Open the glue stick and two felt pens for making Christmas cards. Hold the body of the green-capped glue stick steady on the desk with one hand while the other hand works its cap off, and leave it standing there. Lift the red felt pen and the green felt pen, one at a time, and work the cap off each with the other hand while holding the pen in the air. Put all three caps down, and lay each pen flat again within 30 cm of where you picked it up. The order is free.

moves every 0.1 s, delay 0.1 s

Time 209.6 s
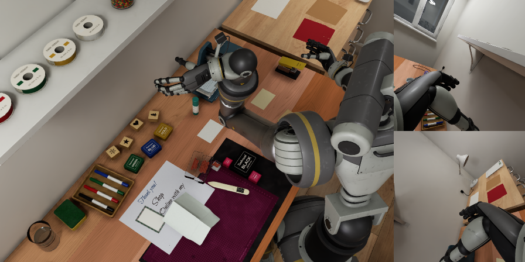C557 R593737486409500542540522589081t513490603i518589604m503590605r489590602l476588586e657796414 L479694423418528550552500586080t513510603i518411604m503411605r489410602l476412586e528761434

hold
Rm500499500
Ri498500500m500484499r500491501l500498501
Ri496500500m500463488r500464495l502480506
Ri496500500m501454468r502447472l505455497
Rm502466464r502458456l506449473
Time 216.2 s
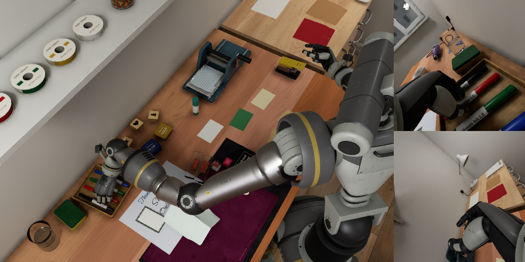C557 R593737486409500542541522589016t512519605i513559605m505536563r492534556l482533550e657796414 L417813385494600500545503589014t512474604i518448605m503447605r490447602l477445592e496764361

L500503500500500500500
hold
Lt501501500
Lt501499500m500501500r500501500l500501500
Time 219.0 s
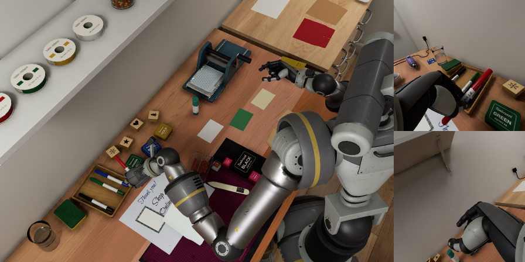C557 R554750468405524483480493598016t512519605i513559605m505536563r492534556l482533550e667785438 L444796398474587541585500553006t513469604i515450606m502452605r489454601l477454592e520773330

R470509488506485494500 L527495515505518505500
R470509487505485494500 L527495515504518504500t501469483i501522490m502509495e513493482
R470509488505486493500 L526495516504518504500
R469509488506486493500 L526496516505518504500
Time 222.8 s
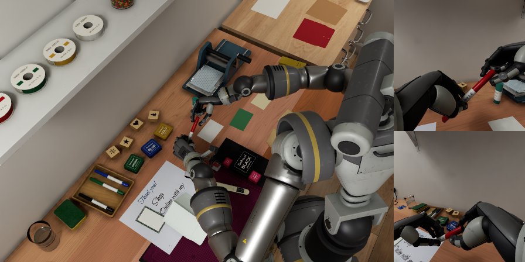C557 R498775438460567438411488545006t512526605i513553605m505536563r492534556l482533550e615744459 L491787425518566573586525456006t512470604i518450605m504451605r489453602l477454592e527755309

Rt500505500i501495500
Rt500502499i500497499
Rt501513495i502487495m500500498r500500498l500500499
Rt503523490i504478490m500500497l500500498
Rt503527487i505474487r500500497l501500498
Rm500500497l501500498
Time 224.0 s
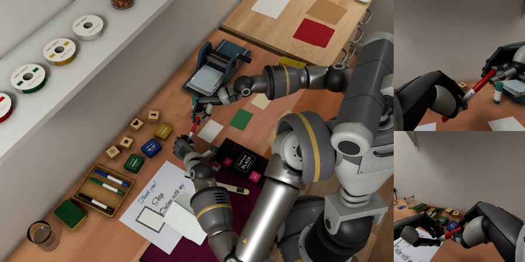C557 R498775438460567438411488545000t512531604i513549605m505537556r492534550l482533545e615744459 L491787425518566573586525456006t512470604i518451605m504451605r489453602l477454592e527755309

hold
Rt504526487i505474487m500501498r500501498l500501499
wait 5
R501498501
R502496503
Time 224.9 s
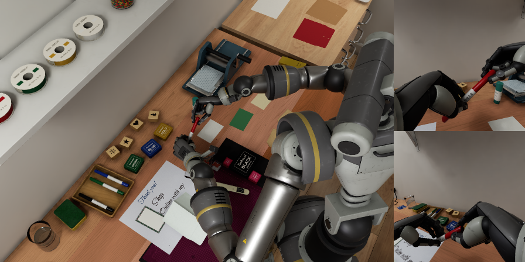C557 R498775438460567438411489545000t513531604i513550605m505538553r492535548l482534543e615743459 L491787425518566573586525456006t512470604i518451605m504451605r489453602l477454592e527755309

R503495505
R504494506
R504492507
R504492508
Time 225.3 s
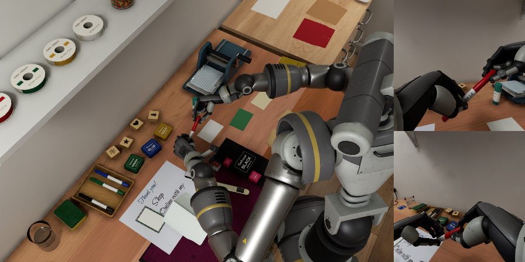C557 R500773439460567437411489544000t513531604i513550605m505538553r492535548l482534543e616743460 L491786426518566573586525456006t512470604i518451605m504451605r489453602l477454592e527756309

R503494506
hold
hold
hold
R502497503t504529485i506469482r500501499l500501499
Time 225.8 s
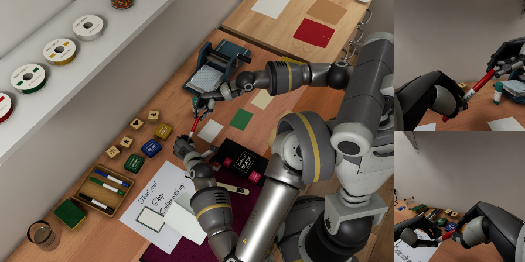C557 R500772440460567438411489545000t513531604i513550605m505538553r492535548l482534543e617742460 L491786426518566573586525456006t512470604i518451605m504451605r489453602l477454592e527755309

R502496504t506536478i509463475
R502496504t506537476i509462473
R502497502i507469477r499501500
Rt508528482i506474481
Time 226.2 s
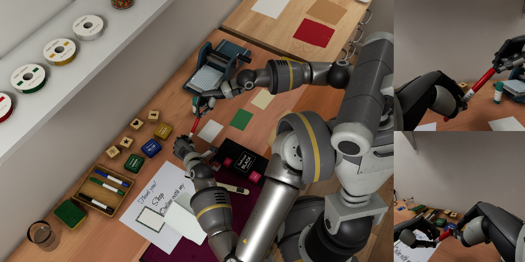C557 R501771442460567438411488545000t508544598i516533598m505538553r492535547l482535542e618742461 L491787425518566573586525456006t511470604i518451605m504451605r489453602l477454592e527755309

Rt504483509i496522512m500499510r500498509l501498507
R500500500t503484510i496520513m500498510l501498508
Rt504487508i497515510
Ri498508505r500500502
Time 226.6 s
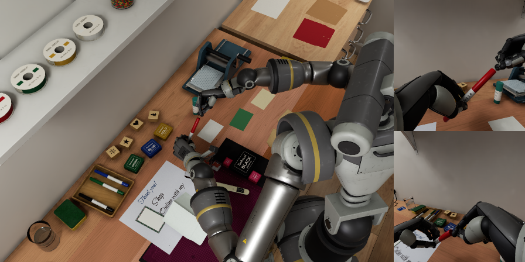C557 R501771442460567438411488545000t508544600i516534600m505537560r492534554l482533548e618742461 L491787425518566573586525456006t511470604i518451605m504451605r489453602l477454592e527755309

Rt503486504i498515504
R501498502t503483503i497518503
R502496504t506481503i497519502 Lt502469484
R503495504t505484501i498517500
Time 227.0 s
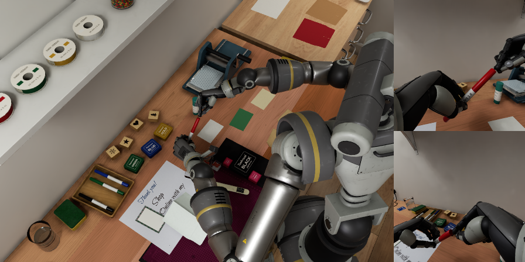C557 R501770442460567438411489545000t507535603i514542605m505537562r492534556l482533550e618742461 L491787425518566573586525456006t511470604i518451605m504451605r489453602l477454592e527755309

R502497503
R501498502t501495500
Ri500502500
hold
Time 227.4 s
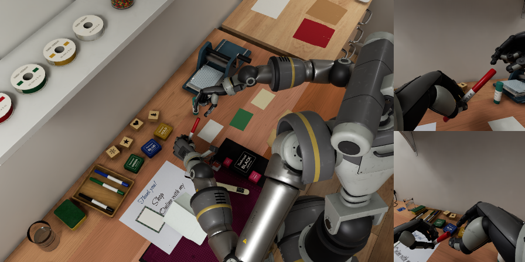C557 R502769444460567438411489545015t512520604i512559605m505537562r492534556l482533550e619741462 L491787425518566573586525456006t511470604i518451605m504451605r489453602l477454592e527755309

hold
hold
R495509493 L501499500497498500500t504464479i499524487m500511494
R491517486 L501498501495497500500t506461475i499526485m500513493r501505498
R490518484 L500498501495497500500t506460474i499527484
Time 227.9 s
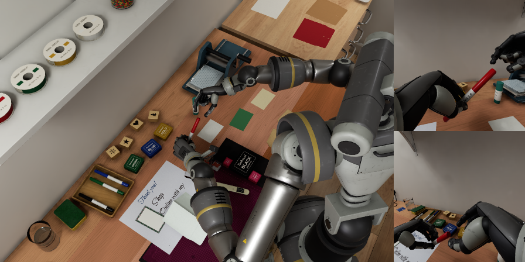C557 R501771442460567438411489544016t512519604i513559605m505537562r492534556l482533550e617743460 L491786425517568571587524457006t511470604i517451605m503451605r489453602l477454592e527756309

R491513488 L500499501495497500500
R495508493 Lt506460473
hold
hold
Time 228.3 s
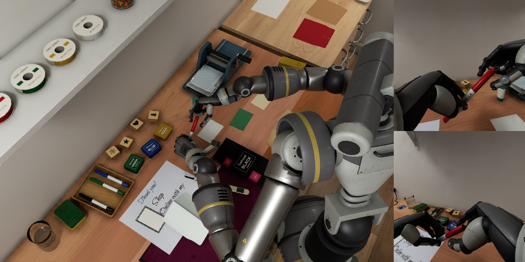C557 R498776437460567438411489545016t512519604i513559605m505537562r492534556l482533550e615745458 L491786426515572568588521458006t512470604i517451605m502452605r490454601l477454592e527757310

hold
R500499500t500504500i500497500
R500498501t500506500i500495500
Ri500495500
Rt500504500i500495500
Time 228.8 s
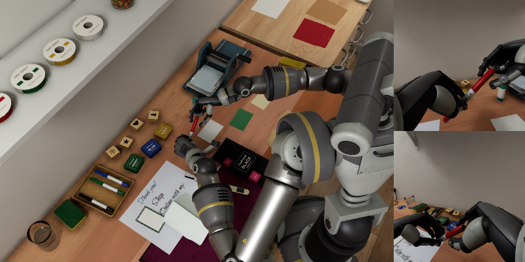C557 R498775437460567438411488544010t512523604i513556605m505536562r492534556l482533550e615744458 L491786426515572568588521458005t512470604i517451605m502452605r490454601l477454592e527757310

Rt500504500i500495500
Rt500504500i500495500
Rt500504500i500499500
Rt500504500
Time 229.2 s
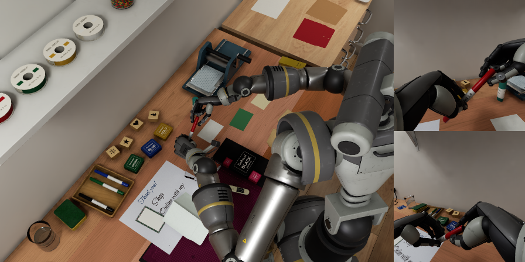C557 R498775438460567438411488545004t513528604i513552606m505536562r492534556l482533550e615744458 L491786426515572568588522458005t512470604i517451605m502452605r490454602l477454592e527757310

Rt500505500
Rt500501499i500496499
Rt502515494i504481493m500500499r500500499l500500499
Rt504529484i507467482m500500497r500500497l500500498
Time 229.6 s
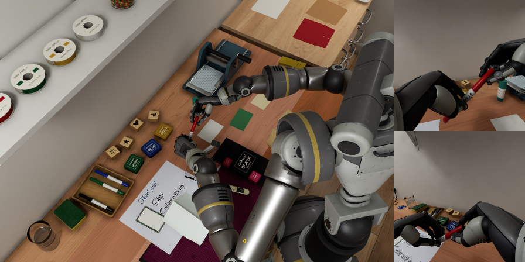C557 R498775438460567438411489545002t513530604i513552606m505537562r492534556l482533550e615744458 L491786426515572568588521458005t512470604i517451605m502452605r490454601l477454592e527757310

Rt506538475i508462473
Rm500500497r500500497l501500498
Rm500500497l501500498 Lt505460474m502513493r501503499
R501499500t507536477r500500498
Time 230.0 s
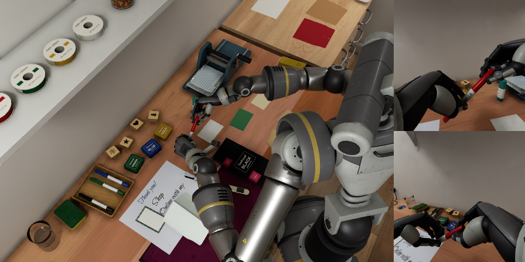C557 R498775438460567438411489545000t512533603i513551605m505537559r492534552l483533548e615744458 L491786426515572568588522458005t512470604i517451605m502452605r490454601l477454592e527757310

Rt507535477i509461473m500500497r500500498l500500498
hold
Rm500500498r500500498l500500498
R501498502m500500498r500500498 Lm504514492r500503499
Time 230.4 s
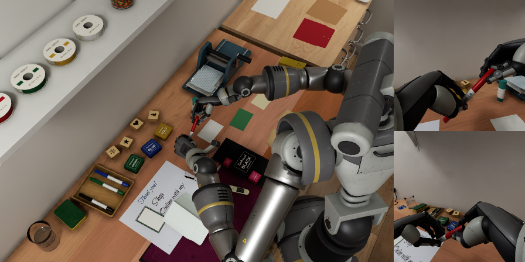C557 R498775437460567438411488545000t512533603i513551605m505537555r492533550l482533545e615744458 L491786426515572568588522458005t512470604i517451605m500452605r490454602l477454592e527757310

R502496504
R504494506m500501498r500501499l500501499 L500500499
R504493507
R503494506
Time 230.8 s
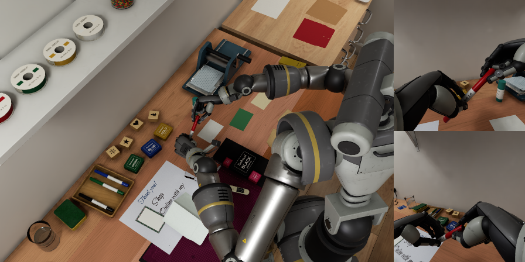C557 R499774438460567438411489544000t512533603i513551605m505538553r492534548l482534544e616744459 L492785426515571568588522458005t512470604i517451605m500452605r490454602l477454592e527757310

R502495505
Rr499501499l500501499
hold
R500499500t506533480i508464477
R502496504t505526487i506470484r500501499
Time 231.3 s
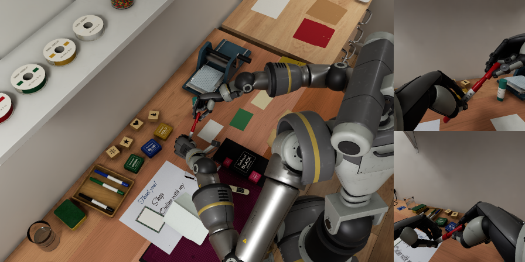C557 R499773440460567438411489545000t512533603i513551605m505538553r491535547l482535543e616743460 L491786425515572568588521458005t512470604i517451605m500452605r490454601l477454592e527757310

R505491508t504520491i504476489
R507488510t504516493i504480491
R507488510t503514494i502483493r500501500e507492507
R504493507t502513496i502485495e505494505
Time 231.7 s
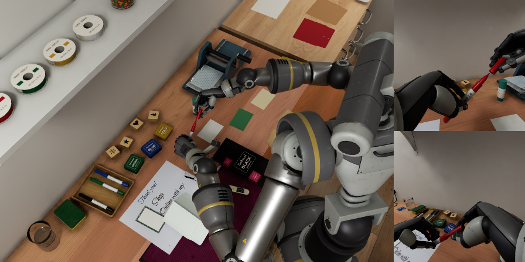C557 R501769443460567438411488545000t513531604i513550605m505538553r491536547l482535543e618742461 L491786426515572568588521458005t512470604i517451605m500452605r490454601l477454592e527757310

Rt501511496i502487495
R500500500t501511496i502488496 Lt504460474m504515492
Rt501510496i502489496
R502501500t501509497i502490497 L499500500500499500500
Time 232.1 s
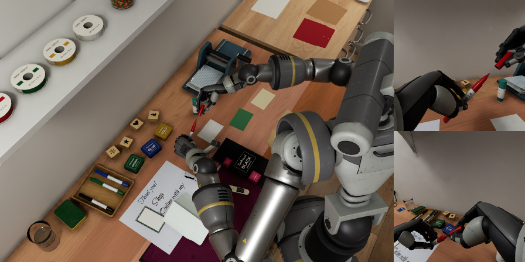C557 R502768444460567438411489545001t514530604i513550605m505538553r492536547l482535543e619740463 L491786426515572568588521458005t512470604i517451605m501452605r490454602l477454592e527757310

R510507501500501500500 L493502496499495499500
R521515502500503499500i501491497 L486503492497491498500
R532522504499504498500 L480504487496487497500
R538526504499505497500 L476505485496484496500
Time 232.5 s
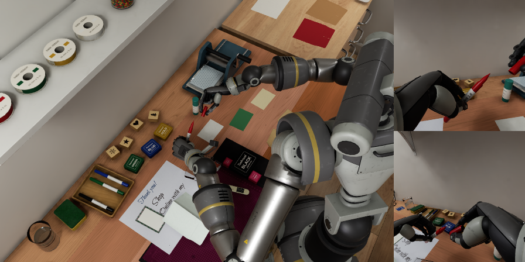C557 R507771445459568439412489546002t514530604i514550605m505538553r492536547l482535543e624741465 L488787424511573567591519464005t512470604i517451605m502452605r490454602l477454592e528759310

R542529504499505496500e539510510 L473506484496482496500
R542529504499505497500e540513506 L472505484496482496500
R542528505499505497500 L473505483496482496500
R542529504499505497500 L473505483496482496500e499510509
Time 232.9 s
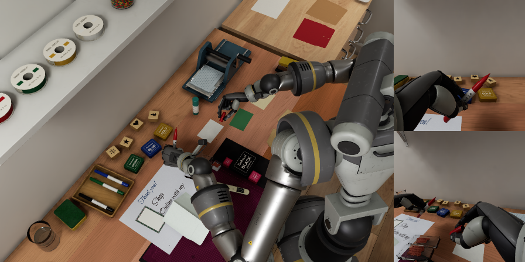C557 R526784447457569441416494554002t514530604i513550605m505538553r492536547l482535543e645748468 L475789416498577564599511490005t512470604i517451605m502452605r490454602l477454592e532766314

R542529504500505497500 L473506484495482496500e495509510
R541530504500505496500t500508497 L472505484495482496500e492509513
R536533504499505497500 L472505484496482496500e492509514
R530536504499504498500 L473505484496482496500e490508515
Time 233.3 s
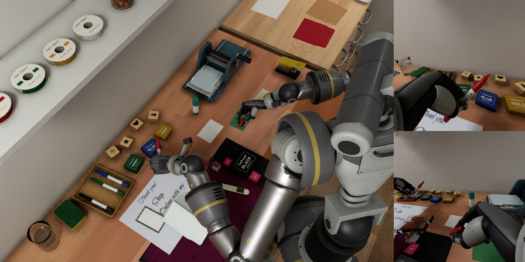C557 R542795449456570444420498560002t514530604i513550605m505538553r492536547l482535543e658755467 L464792410488581558599506513005t512470604i517451605m502452605r490454602l477454592e530769318

R518536502 L473505484495482496500e488507515
R506533501 L472506484495482496500e486505516
R500523500500500499500 L472506485496482496500e485504516
R499513499 L472505484496482496500
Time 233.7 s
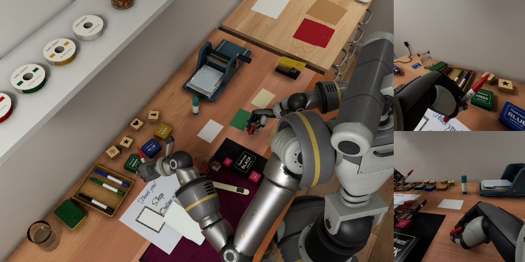C557 R550811450456571445422500563002t513529604i513550605m505538553r492536547l482535543e664762462 L451795402478586546591501541005t512470604i517451605m502452605r490454602l477454592e524772326

R500506500 L472505484495482496500
L472505485495482496500
R500502500 L472506484496482496500
L472506484496482496500e480496519
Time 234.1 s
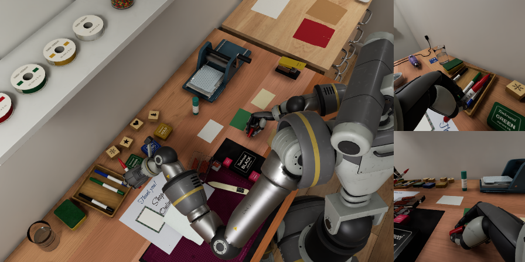C557 R550813450456571445422500563002t513529604i513549605m505538553r492536547l482535543e664762462 L440797395473590536579499561005t512470604i517451605m502452605r490454602l477454592e518773332

L472505485495482496500e478493519
L472505485495483496500e478492521
L472508486494484494500e477491524
L472511488493485492500t503460474i499527483m502515491r500502500e475488526
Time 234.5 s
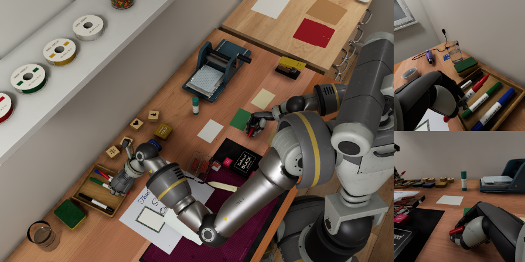C557 R550813450456571445422500563002t513529604i513549605m505538553r492536547l482535543e664762462 L428799388472593522560499580005t512470604i517451605m502452605r490454602l477454592e509771340

L477516494491490489500
L483519500490495487500
L489520502491499488500t505460474i499526485m500513493r501506498
L492520502493500490500
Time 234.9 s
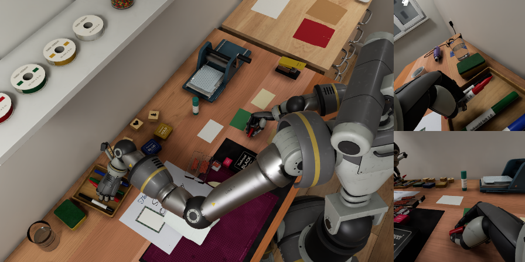C557 R550813450456571445422500563002t513529604i513549605m505538553r492536547l482535543e664762462 L418807385486599505547502588005t509470604i518453604m505451605r489451603l477454592e497764355

L496517502496501494500
L498513501t508460474i499525485
L501508500
L501505500
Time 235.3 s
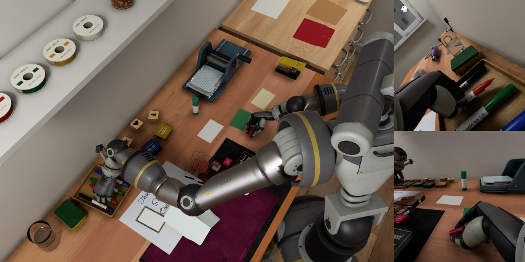C557 R550813450456571445422500563002t513529604i513549605m505538553r492536547l482535543e664762462 L417813385494600500548503588006t509470604i517453604m505451605r490451603l477454592e496764360

hold
hold
Lt508460473r501508497
R500500500
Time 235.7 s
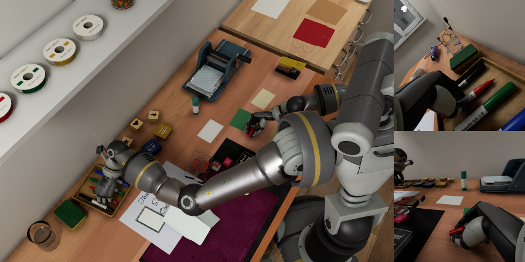C557 R550813450456571445422500563002t513529604i513549605m505538553r492536547l482535543e664762462 L417814385494600500548503588005t510470604i517453604m505452605r489451603l477454592e496764360

hold
hold
hold
R500500500
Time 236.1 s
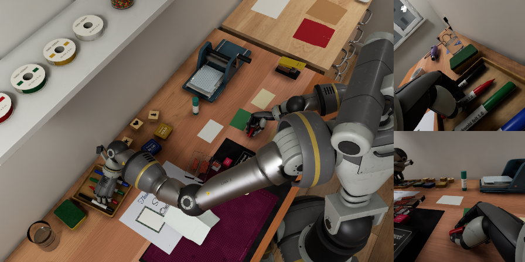C557 R550813450456571445422500563002t513529604i513549605m505538553r492536547l482535543e664762462 L417814385494600500548503588006t510471604i517453604m505452605r490451603l477454592e496764360

Lt509459474i499525486m499512494r500509496
hold
hold
Rt500508498i501493498 Lt508460475i499524486m501513493r501506498
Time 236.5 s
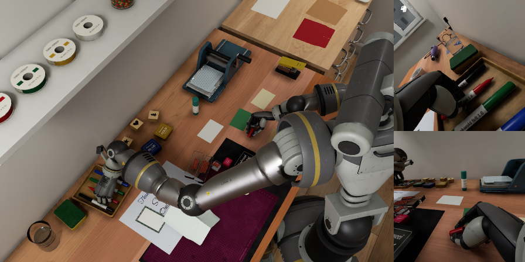C557 R550813450456571445422500563002t513529604i513549605m505538553r492536547l482535543e664762462 L417814385494600500548503588006t511471604i517452605m503452605r488452602l477454592e496764360

Rt500504499i501496499 Lt503479491i500513494m501506497r501502499
Rt501500500i500499500 Lt499500500i500501500m501500500r500499500
Rt500499500i500501500 Lt499500500i499500500m500499500l500499500
Lt499500500i499499500m500499500r500499500
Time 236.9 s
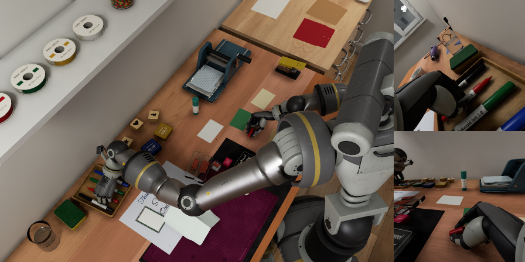C557 R550813450456571445422500563003t513528604i513550605m505538553r492536547l482535543e664762462 L417814385494600500548503588008t511472604i518451605m504451605r489452602l477454592e496764359

Rt500499500i500501500 Lt500500499m500499500r500499500l500498500
Rt500498500i500502500 Lt500501499i500499499m500498500r500498500l500498500
Rt500494500i500505500m500500501r500500501l500500501 Lt500503500i500497500m500497500r500497500l500496500
Rt500493500i500507500m500498503r500498503l500498502 Lt500503500i500497500r500497500l500497500
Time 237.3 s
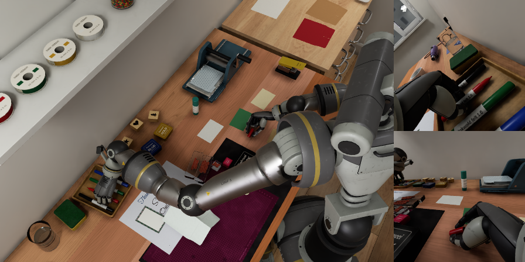C557 R550813450456571445422500563006t513527604i513552605m505538553r492536547l482535543e664762462 L417814385494600500548503588011t511473604i517449605m503449605r489450602l477452592e496764360

Ri499506500m500497505r500497504l500499502 Lt500504500i500499500m500499500
Rm500499506r500500504l501499504 Li500501500m500501500
Rm500500505r500500503l501499504 Lt502499501m500501500r501499500l499496500
Rt500499500m500500502l500500503 Lt503486497i500507498m500503499
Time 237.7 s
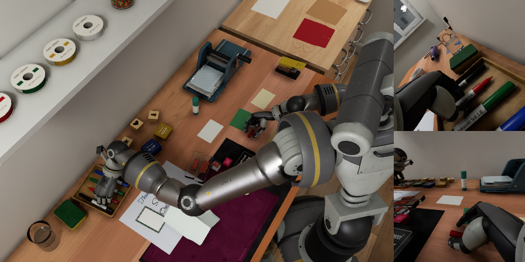C557 R550813450456571445422500563015t513520604i512559605m505536559r492535552l482534547e664762462 L417814385494600500548503588015t511475603i517448605m503448605r489447602l477449592e496764359

Rm500500502r500500502l500500501 Lt504474490i500513495m500506497
Rr500500502l500500501 Lt501503501i501498500m500498500
Lt500506502i501497501m500498501
Rm500501501r500500501l500500501 Lt500507502
